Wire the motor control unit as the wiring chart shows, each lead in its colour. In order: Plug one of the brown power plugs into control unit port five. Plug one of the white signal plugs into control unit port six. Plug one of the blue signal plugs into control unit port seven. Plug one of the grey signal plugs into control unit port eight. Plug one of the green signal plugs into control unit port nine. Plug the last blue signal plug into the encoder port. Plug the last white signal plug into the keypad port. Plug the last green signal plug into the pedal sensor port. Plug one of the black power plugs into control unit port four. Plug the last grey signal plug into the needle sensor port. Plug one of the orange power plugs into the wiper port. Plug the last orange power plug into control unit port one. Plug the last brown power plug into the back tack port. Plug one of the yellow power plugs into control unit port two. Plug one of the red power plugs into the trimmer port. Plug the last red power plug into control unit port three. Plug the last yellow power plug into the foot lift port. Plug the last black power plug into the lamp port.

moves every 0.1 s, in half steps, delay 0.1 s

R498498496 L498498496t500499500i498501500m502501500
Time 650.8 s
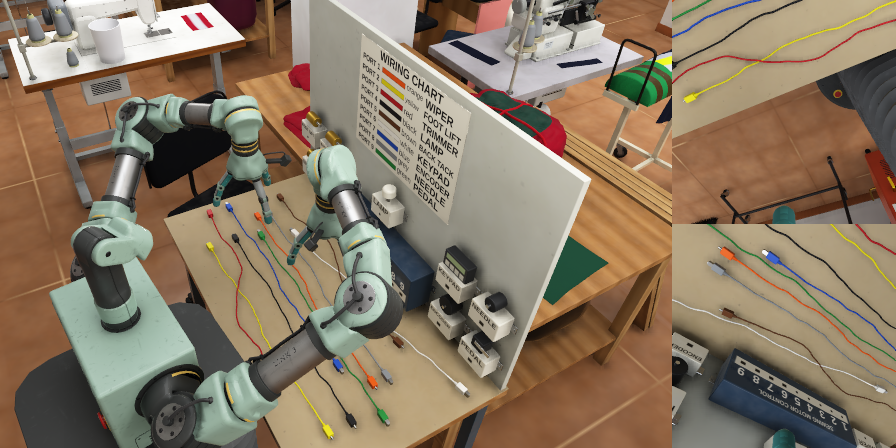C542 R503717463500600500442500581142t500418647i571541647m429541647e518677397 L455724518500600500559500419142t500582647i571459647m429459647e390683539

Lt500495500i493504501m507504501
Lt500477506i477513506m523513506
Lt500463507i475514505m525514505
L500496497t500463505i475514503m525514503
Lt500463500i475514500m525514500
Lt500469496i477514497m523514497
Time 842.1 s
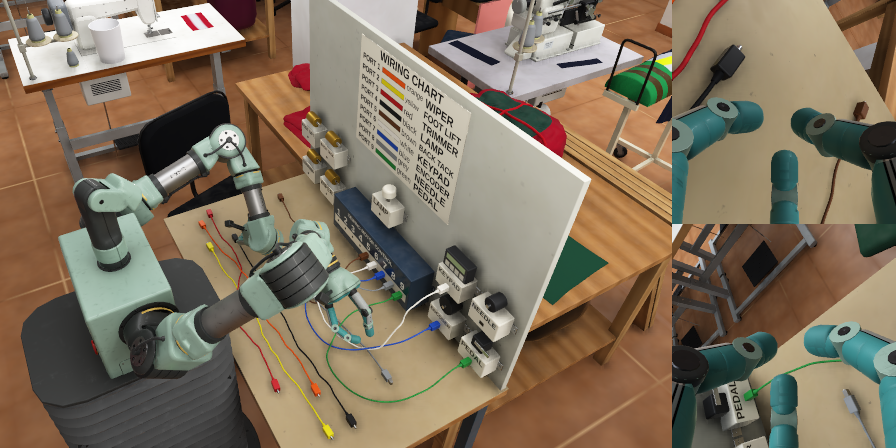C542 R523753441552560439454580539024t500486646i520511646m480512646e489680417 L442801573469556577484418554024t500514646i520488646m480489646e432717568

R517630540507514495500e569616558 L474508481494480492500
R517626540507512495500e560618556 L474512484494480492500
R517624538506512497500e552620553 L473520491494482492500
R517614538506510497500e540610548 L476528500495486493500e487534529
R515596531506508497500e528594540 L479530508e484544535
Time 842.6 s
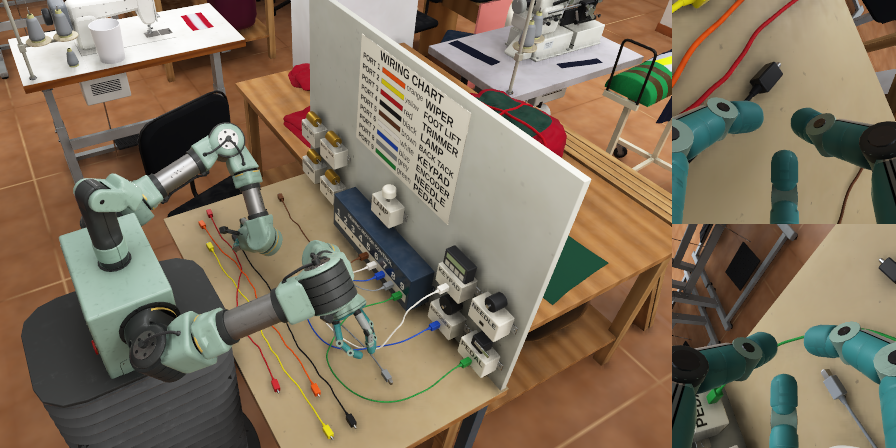C542 R527781449546562437461578548024t500486646i520511646m480512646e502703429 L437804569463561570472421554024t500514646i520488646m480489646e431717569

R511574524504506498500e520574529 L485526511499496499500e486546530
R505542513e511546518 L490516507
R500518506e505526513 L494506503
Re503512503
hold
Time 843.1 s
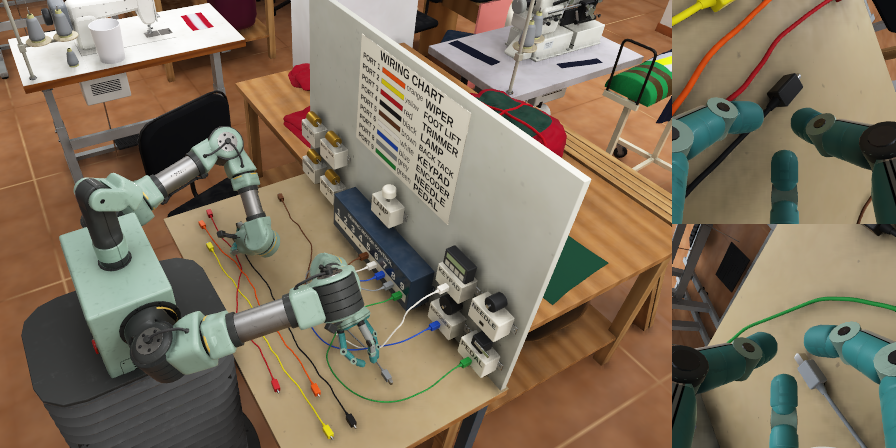C542 R529795454544563436464578551024t500486646i520511646m480512646e506716435 L435809571461563567468422554024t500514646i520488646m480489646e429724574

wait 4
L499498501
hold
hold
hold
R513510507501504499500 L493502507
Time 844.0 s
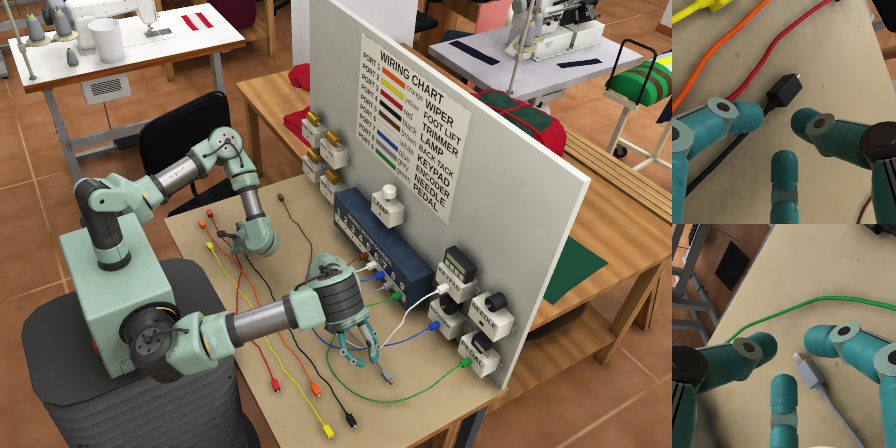C542 R529796454544563436464578551024t500486646i520511646m480512646e506716435 L435809571461563567468422554024t500514646i520488646m480489646e429724574

R530522514501508499500e509548514 L489508515
R549540524500514497500e512576519 L483514525
R559550527499516499500e510590528 L480520531e473532532
R550560522500514500500 L479520532e466542537
R536564514500510500500 L480520531e466540537
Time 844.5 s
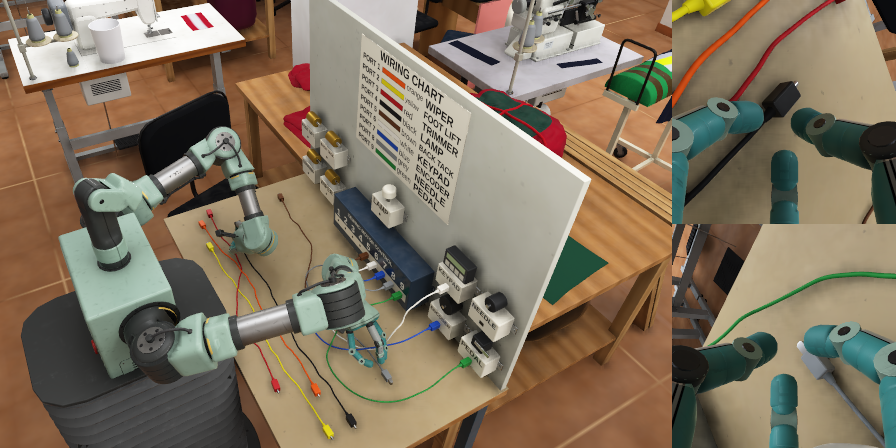C542 R536801457540563433468578554024t500486646i520511646m480512646e507725438 L433811575461563567468422554024t500514646i520488646m480489646e426726577

R517560505 L483514525e473532527
R507550498 L485508519
R501538496 L489506512
R501526496 L492504509
hold
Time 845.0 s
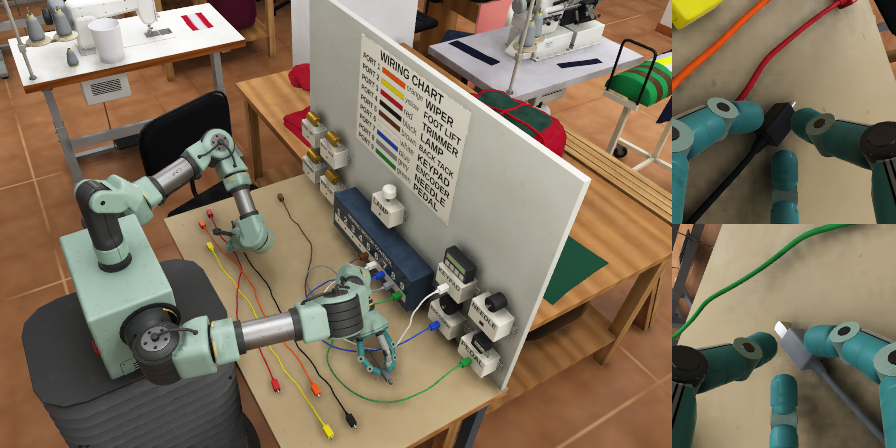C542 R541814459537562431470578555024t500486646i520511646m480512646e508739441 L429815580461563567468422554024t500514646i520488646m480489646e420732583

hold
hold
R497498497
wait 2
Li486508497m514508497
Li479512488m521511488
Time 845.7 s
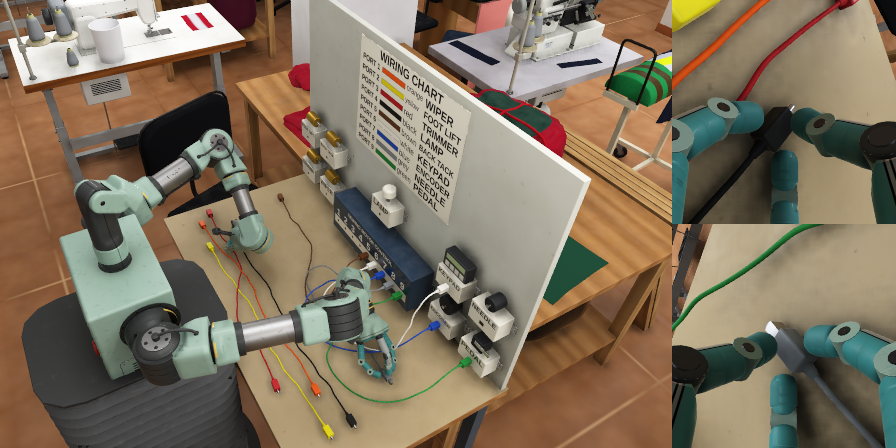C542 R541815459537563432470578555024t500486646i520511646m480511646e508740441 L429816581461563567468422554023t500514646i520489646m480489646e420732583

Li480512488m521511488
Li479510486m521510486
Li478505486m523505486
Lt500499500i476503486m524502486
Lt500497500m524501486
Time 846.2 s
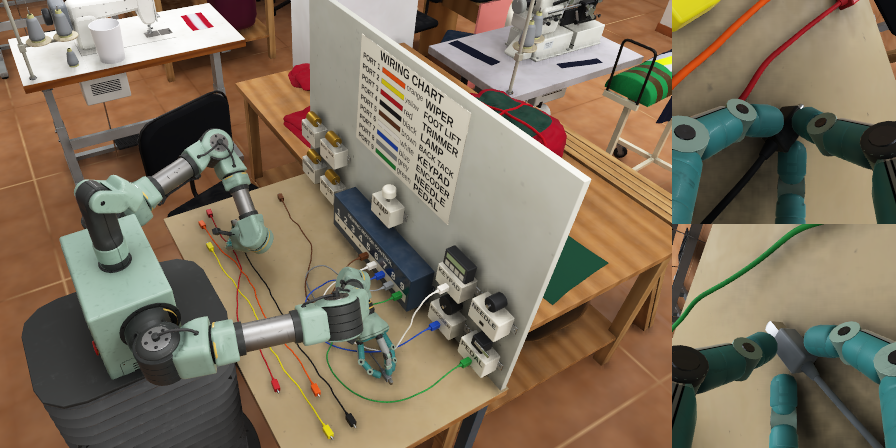C542 R541815459537563432470578555024t500486646i520511646m480511646e508739441 L429816581461563567468422554011t500515647i513498643m487499642e420732583

hold
Lt500496499
hold
hold
Ri497498500m504498500
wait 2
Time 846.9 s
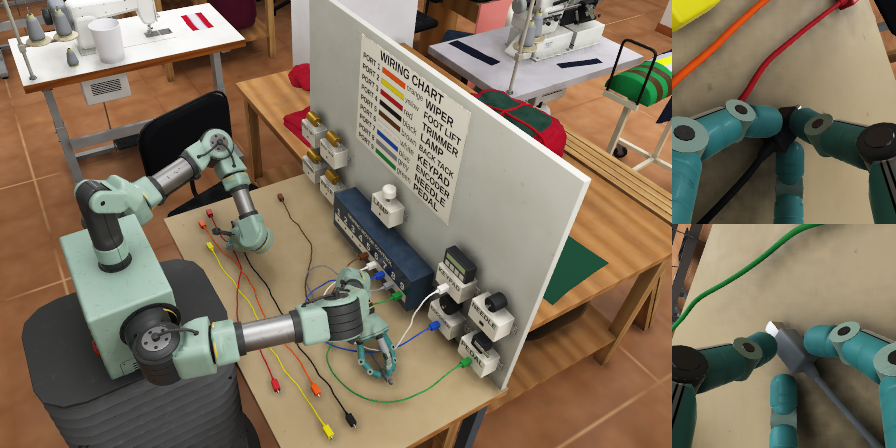C542 R541815459537563432470578555023t500486646i519511646m480511647e508739441 L429816581461563567468422554010t500513647i513497643m487497643e420732583

hold
hold
hold
hold
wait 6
R497498497i483491493m517490492
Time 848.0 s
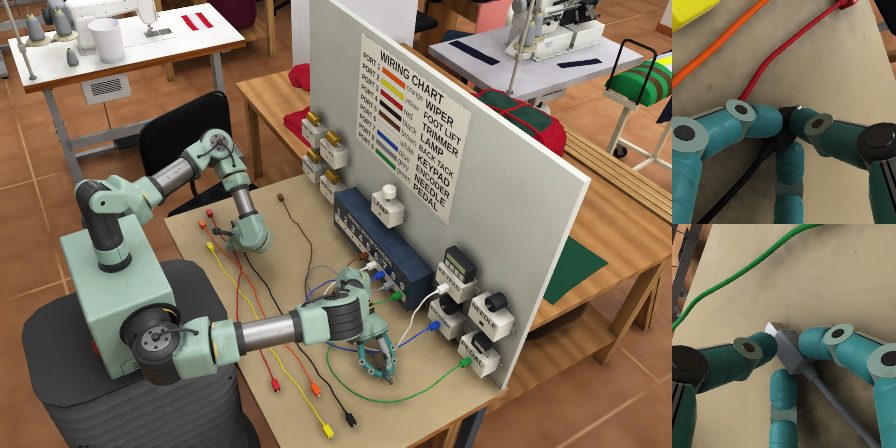C542 R541815459537563432470578555019t500487646i517509646m483509646e508740441 L429816581461563567468422554010t500513647i513497643m487497643e420732583

Ri479488487m521488487
Ri480489487m520489487
Ri478492486m522493486
Ri478496488m522496488
Rm522497488
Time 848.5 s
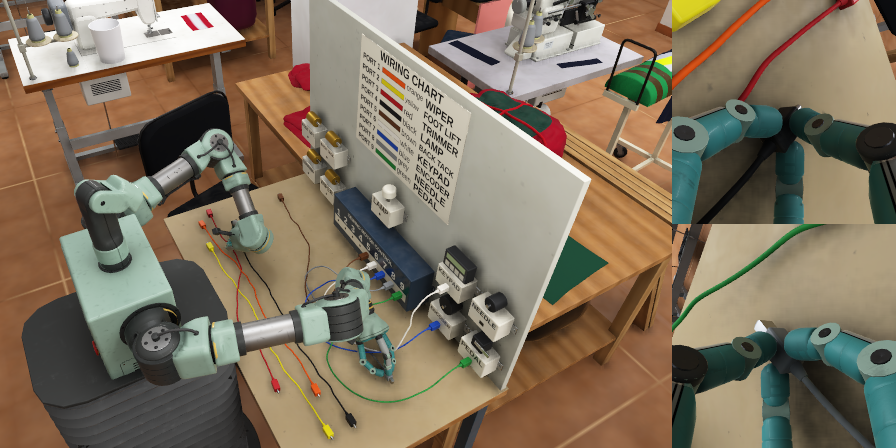C542 R541816458537563432470578555011t500486646i513502643m487501643e508740441 L429816581461563567468422554010t500513647i513497643m487497643e420732583

Rt500502501
hold
Rt500503501
hold
hold
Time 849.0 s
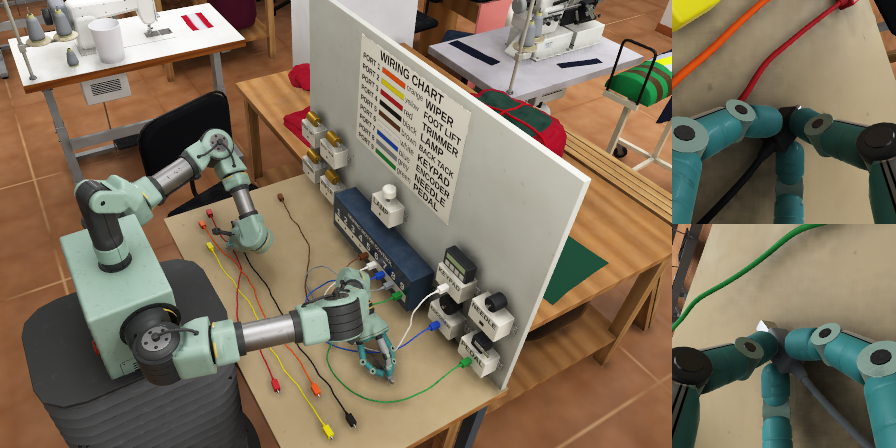C542 R541815458537563432470578555010t500487648i513502644m487501644e508740441 L429816581461563567468422554010t500513647i513497643m487497643e420732583

hold
R489486517 L503482494
R479472535 L507464487
R471440552500498500500 L520444481501506499500
R468412552496496502500 L532438478500514497500
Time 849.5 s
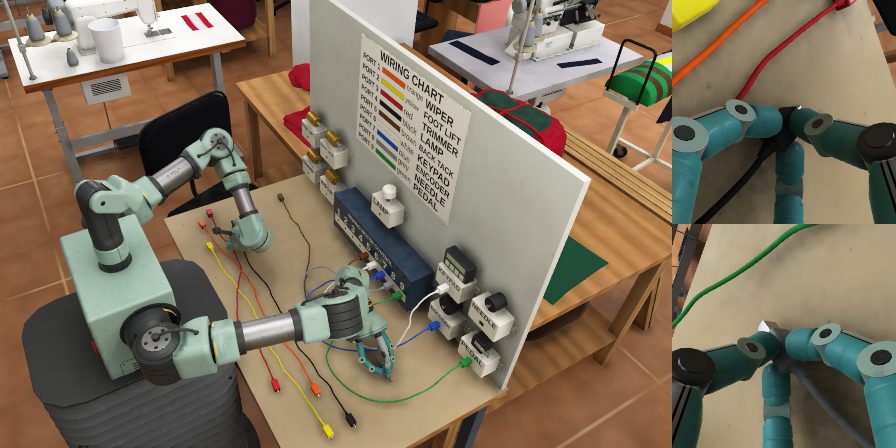C542 R540814461537563432470578555010t500487648i513502644m487502644e507738443 L430814580461563567468422554010t500513647i513497643m487497643e420730583

R475386539490492505500 L542444479501522496500
R484372523485488508500 L547458481501528496500
R495364509481486509500 L549470485504532496500
R499364501479484511500 L552476488503534494500e507506495
R500364497479482511500 L553480487503534494500e507508495
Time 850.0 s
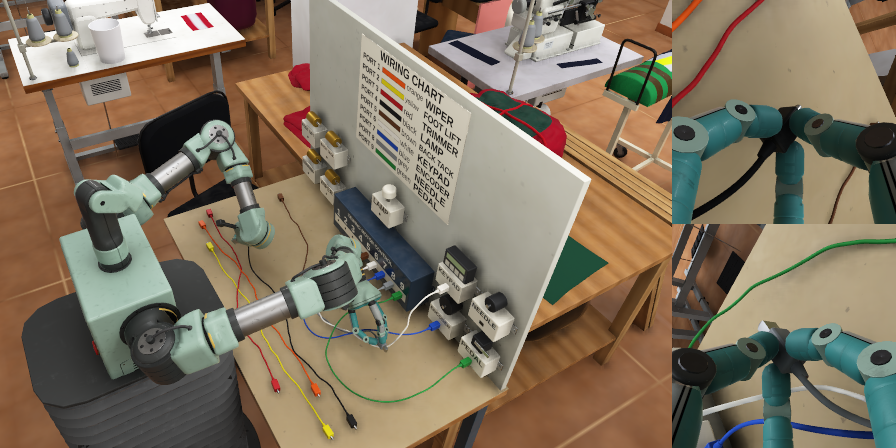C542 R536792468540559430464580548010t500487648i513503644m487502644e503721449 L438804576473563573475423558010t500513647i513497643m487497643e423722578

R500364494479482511500 L555482485503534494500e508512494
R502364491476480511500 L559482481504534496500e514510491
R509366487474480511500 L563482479504534496500
R518374481471476511500 L567482475504534496500
R525388476469474513500e475446485 L568484473504532496500
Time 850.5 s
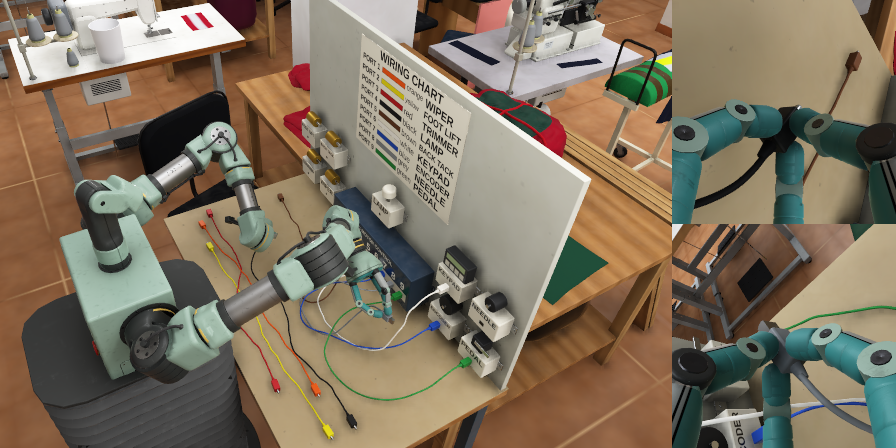C542 R537764467545551427452583529010t500487648i513503644m487502644e497703448 L451800574494562578487422561010t500513647i513497643m487497643e425723576

R533410468467470513500e486462476 L570484469506532497500
R540434463468470511500e499480466 L571482467506534497500
R545460457468468511500e515500457 L575482466506534497500
R552484453469468510500e528520447 L576482464506534497500
R557504450468466508500 L578484463506534497500
